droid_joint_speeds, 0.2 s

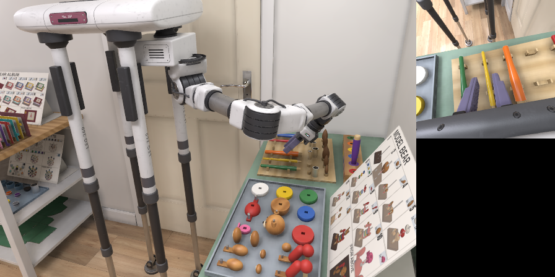R joints 41 87 -98 106 -60 100 -116, 573 97 79, -64 -2 -77, -4 100 1, 25. Torso joints 643. Base. Camera 686 -1002 615, -33 85 -41, 94 33 -6

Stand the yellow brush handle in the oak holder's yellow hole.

[-0.08, 0.03, -0.25, -0.13, 0.21, -0.08, -0.14, 0.77, 0.008, 0.000, 0.000, 0.00]
